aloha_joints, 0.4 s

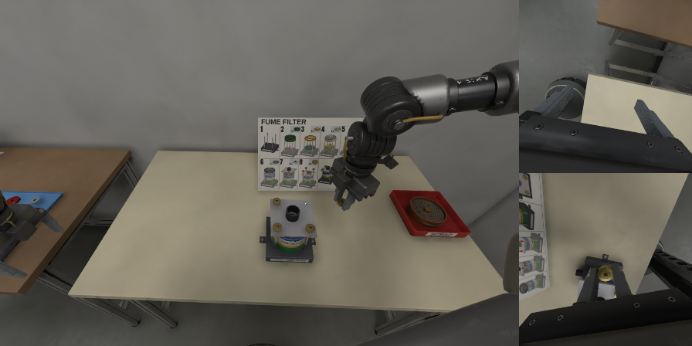R joints 117 49 -120 127 -72 9 -115, 423 -329 1063, 0 0 -100, -99 -16 0, 25. L joints 108 57 -122 96 -73 8 21, 501 470 1013, 0 0 -100, 96 -28 0, 110. Torso joints 820. Base. Camera 129 -19 1520, 70 -17 -69, -24 -97 0
[1.893, 0.990, -2.132, 1.670, -1.266, 0.141, 0.367, 1.00, 2.044, 0.857, -2.099, 2.219, -1.261, 0.152, -2.003, 0.22, 0.820, 0.000, 0.000, 0.000]

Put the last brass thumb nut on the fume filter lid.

[1.895, 0.991, -2.131, 1.676, -1.268, 0.140, 0.370, 1.00, 1.977, 0.626, -2.080, 2.031, -1.190, 0.183, -2.692, 0.14, 0.819, 0.000, 0.000, 0.000]
